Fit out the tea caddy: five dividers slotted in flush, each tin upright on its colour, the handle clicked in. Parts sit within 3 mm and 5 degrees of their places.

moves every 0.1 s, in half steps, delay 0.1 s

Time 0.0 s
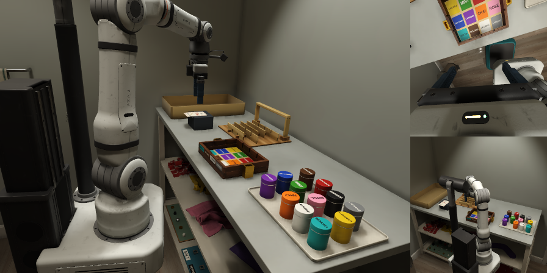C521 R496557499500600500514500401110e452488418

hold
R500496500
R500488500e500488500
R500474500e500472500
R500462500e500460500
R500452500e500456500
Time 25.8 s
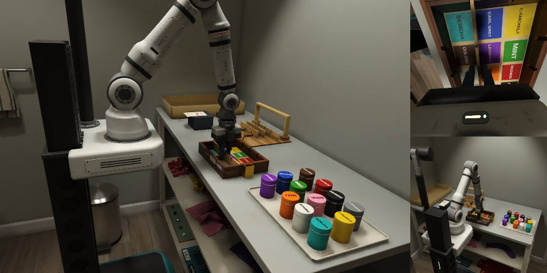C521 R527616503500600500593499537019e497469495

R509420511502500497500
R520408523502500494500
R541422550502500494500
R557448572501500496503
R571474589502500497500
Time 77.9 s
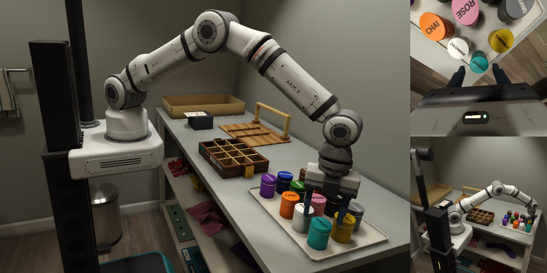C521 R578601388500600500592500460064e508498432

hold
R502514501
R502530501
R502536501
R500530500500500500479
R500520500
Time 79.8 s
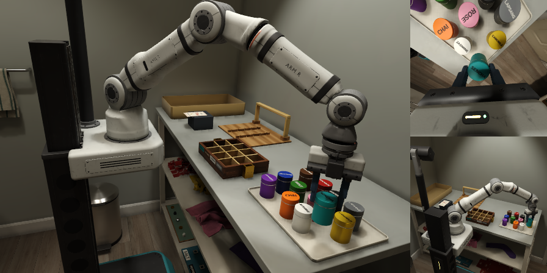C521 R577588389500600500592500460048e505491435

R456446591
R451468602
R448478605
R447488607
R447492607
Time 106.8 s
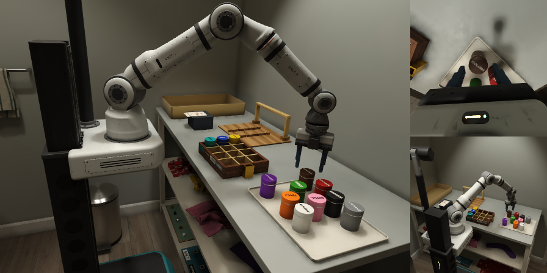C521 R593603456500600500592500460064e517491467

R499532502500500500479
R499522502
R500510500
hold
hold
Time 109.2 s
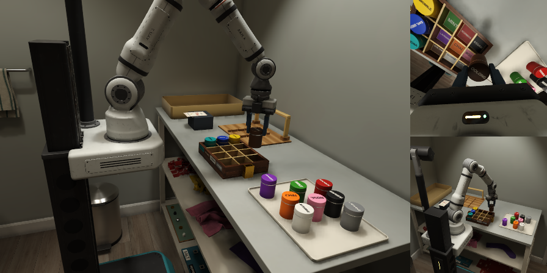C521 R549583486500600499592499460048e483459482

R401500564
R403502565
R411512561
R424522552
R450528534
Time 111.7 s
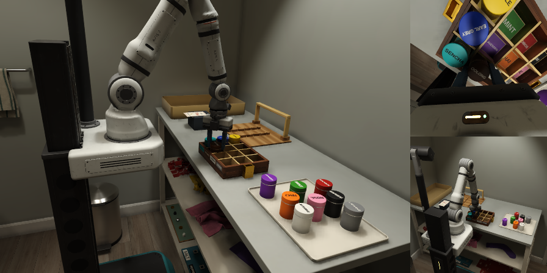C521 R518608507500600500592500460048e486462496

hold
R500500500500500500516
hold
hold
hold
hold
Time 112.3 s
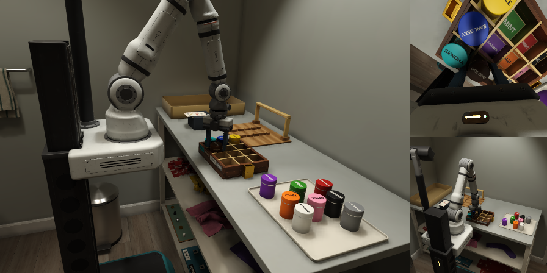C521 R518609507500600500592500460063e487463496

hold
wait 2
R500478500
R503452495
R515432474
R529426450
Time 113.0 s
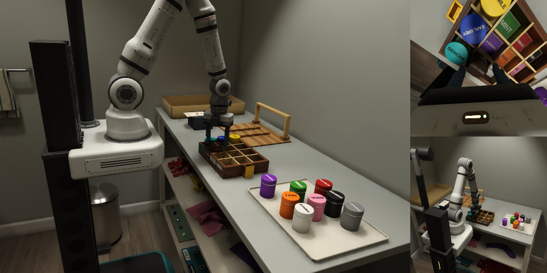C521 R518602506500600500592500460064e482460495

R545442426
R555462412
R559480405
R560488403
R562494402
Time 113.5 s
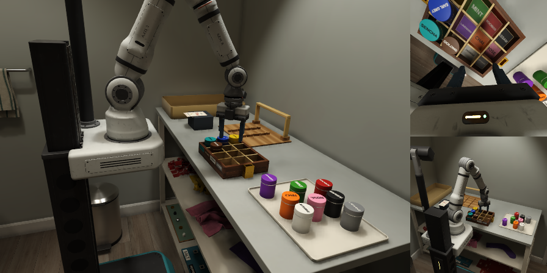C521 R531590485500600500592500460064e476456483

R562500402
R562504402
R562506402
R562510402
R559520405
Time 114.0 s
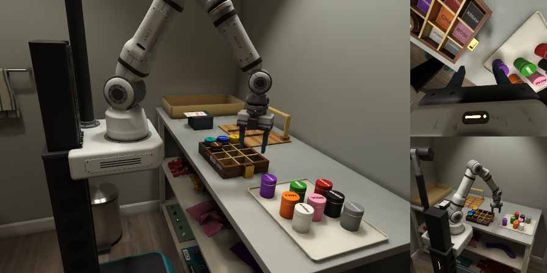C521 R547590460500600500592500460064e486461472

R550534418
R540546433
R525544459
R511534483
R501518498
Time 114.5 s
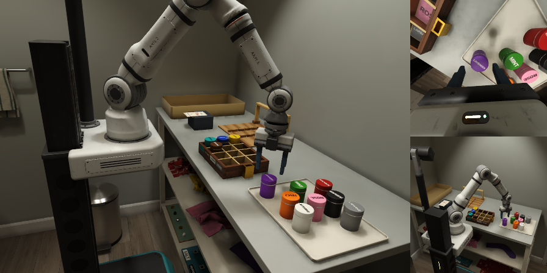C521 R558600443500600500592500460064e498471461

R500506500
hold
hold
hold
R502516501
R503532499
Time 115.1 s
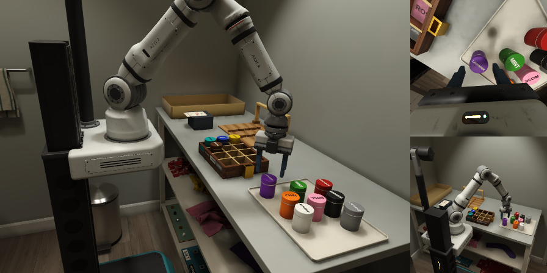C521 R558601443500600500592500460064e499472460

R503538499
R500532500500500500479
R499520502
R500512500
hold
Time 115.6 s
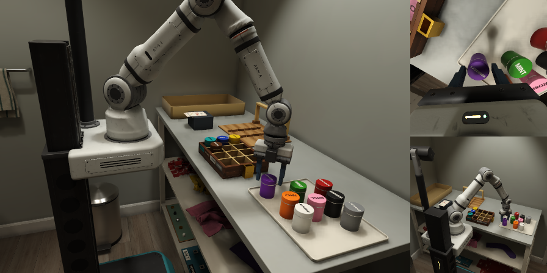C521 R558609443500600500592500460056e503477459

hold
hold
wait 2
R498476503
R496450509
R489420527
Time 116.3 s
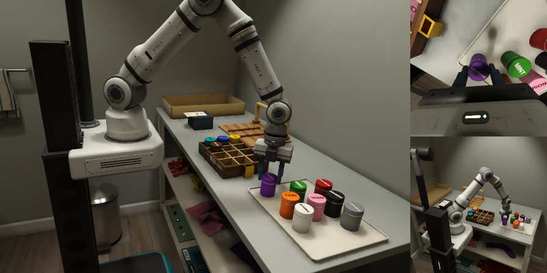C521 R558606443500600500592500460048e503476459

R481408545
R474414567
R467430584
R461448597
R460460603
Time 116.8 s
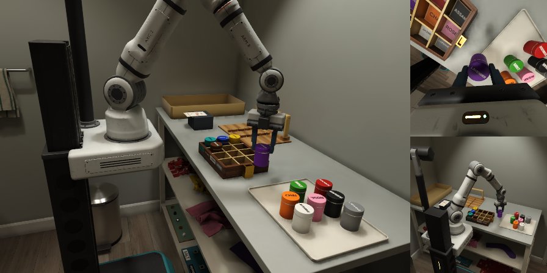C521 R552586459500600499592500460048e488463469

R460472606
R459480607
R458488609
R458492609
R458498609
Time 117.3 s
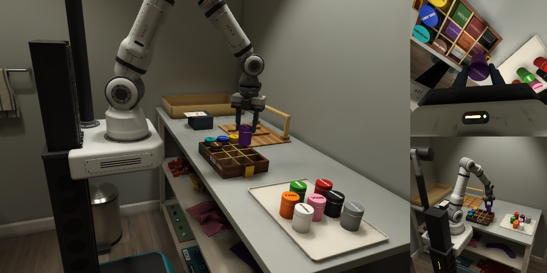C521 R541580486500600499592500460048e476456481

R459506607
R463524598
R470536581
R484540549
R493534522
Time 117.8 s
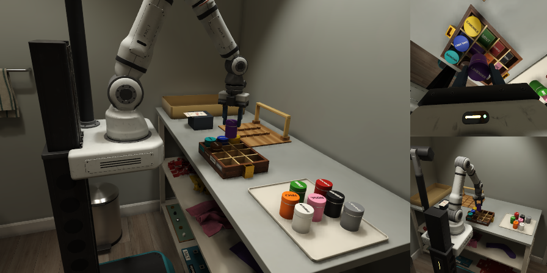C521 R531585511500600499592500460048e473455491

R497520505
hold
hold
hold
hold
R501514498
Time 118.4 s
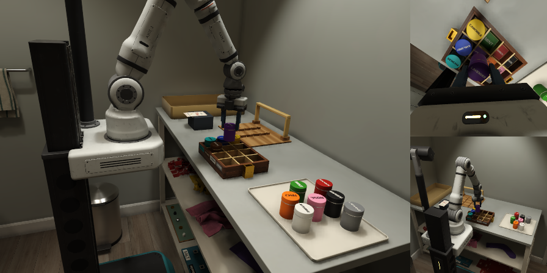C521 R531589512500600500592500460048e476457494

R501528498
R501536498
R500534500
R500528500
R500524500
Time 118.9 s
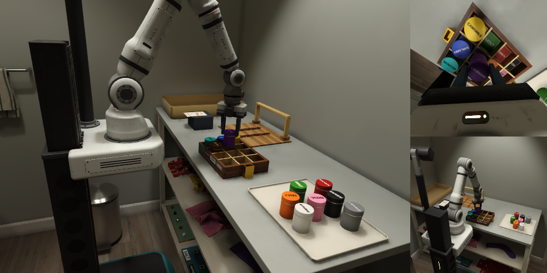C521 R531596512500600500592500460048e482460495

R500526500
R500532500
R500536500
R500536500
R500530500
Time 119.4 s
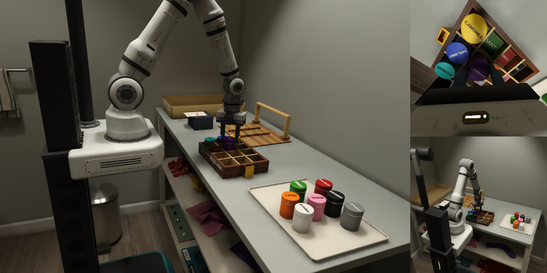C521 R531604512500600500592500460048e488464497

R500522500
hold
hold
R500500500
hold
R500500500500500500516
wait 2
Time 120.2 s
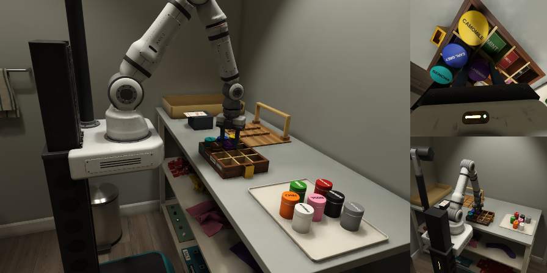C521 R531608512500600500592500460048e492466498

hold
hold
hold
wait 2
R500476500
R504452493
